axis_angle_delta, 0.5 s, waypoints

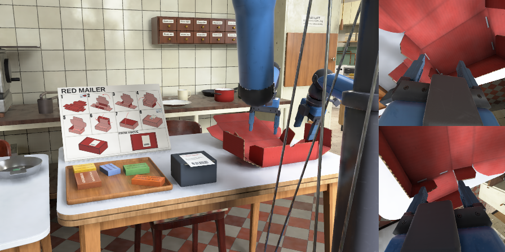R 466 -203 859, 38 3 -93, 92 9 38, 79. L 480 -34 873, 12 0 -99, -55 -83 -7, 81. Base. Camera -668 563 1165, 94 -25 -22, -26 -97 0

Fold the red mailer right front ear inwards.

right position: -0.4 -0.2 -1.2; rotation: 0.90 0.43 0.02 0.5; gripper: 8.2
left position: 4.1 5.6 0.5; rotation: 0.08 0.07 -0.99 39.2
base: 0.0 0.0 0.0
